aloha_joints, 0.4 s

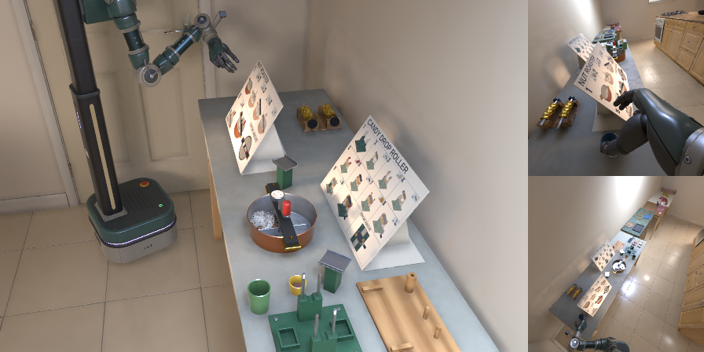R joints 6 10 -1 116 -48 -109 124, 445 -374 213, 54 -45 -71, -64 -77 0, 75, tips 15 1 125, 24 91 125, 6 92 126, -10 40 66, -21 40 59. Torso joints 847. Base. Camera -522 -2112 1048, 44 69 -58, 84 -54 0
[0.097, 0.183, -0.025, 2.020, -0.845, -1.907, 2.168, 0.78, 0.015, 0.001, 0.125, 0.024, 0.091, 0.125, 0.006, 0.092, 0.126, -0.010, 0.040, 0.066, -0.021, 0.040, 0.059, 0.847, 0.000, 0.000, 0.000]

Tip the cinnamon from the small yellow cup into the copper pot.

[0.207, 0.187, -0.014, 2.111, -0.896, -2.016, 1.987, 0.79, 0.015, 0.001, 0.125, 0.024, 0.092, 0.125, 0.006, 0.092, 0.126, -0.010, 0.040, 0.066, -0.021, 0.040, 0.059, 0.847, 0.000, 0.000, 0.000]
